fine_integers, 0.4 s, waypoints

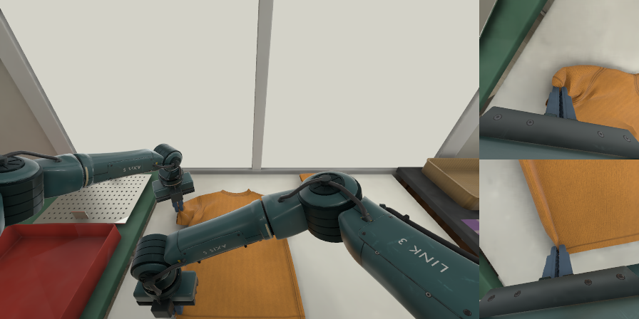R 314 142 810, 0 -1 -100, 0 -100 1, 3. L 591 200 834, 7 4 -100, 43 -90 0, 3. Base. Head 0 35. Camera 117 0 1358, 82 0 -57, 0 -100 0
31358,14185,81031,31288,-63,53,338,59145,19958,83419,-30428,-6856,-1188,304,0,0,0,-9,6115

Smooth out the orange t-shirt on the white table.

31344,12836,82473,32176,-45,186,132,58991,16579,86548,-30468,-4184,-2317,60,16,3,0,-4,6113
